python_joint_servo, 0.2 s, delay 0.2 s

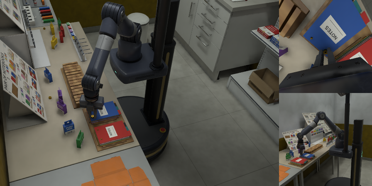R joints -49 53 72 0 55 166, 407 401 47, 0 0 -100, -89 46 0, 15. Torso joints 507. Base. Camera 652 1420 1182, -32 -66 -68, -92 38 7
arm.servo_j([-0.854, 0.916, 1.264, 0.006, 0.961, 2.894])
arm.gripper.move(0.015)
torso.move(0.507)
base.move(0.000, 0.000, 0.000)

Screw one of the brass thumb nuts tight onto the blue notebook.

arm.servo_j([-0.853, 0.919, 1.262, 0.005, 0.962, 2.898])
arm.gripper.move(0.030)
